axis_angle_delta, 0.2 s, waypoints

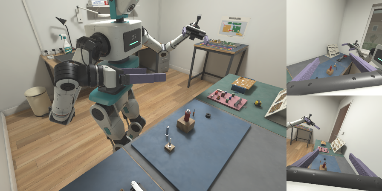R 380 -323 355, 68 72 -15, 73 -64 22, 128. L 459 174 388, 17 -98 -8, -93 -19 32, 128. Base. Camera 544 -760 560, -35 77 -53, 91 40 -1

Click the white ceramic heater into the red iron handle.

right position: 0.0 0.0 0.0
base: -0.1 0.0 -0.8
